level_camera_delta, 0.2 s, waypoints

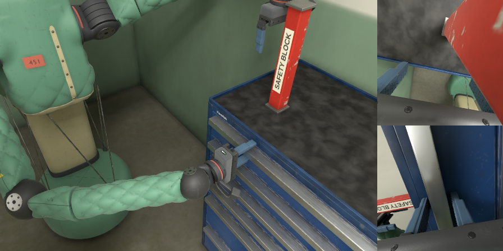R 182 659 645, 82 -4 57, 3 100 2, 38. L 257 429 874, 0 100 0, -82 0 -57, 110. Camera 848, 0 66 75, 100 0 0

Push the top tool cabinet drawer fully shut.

R504500503500500500501 L501501501500500500500
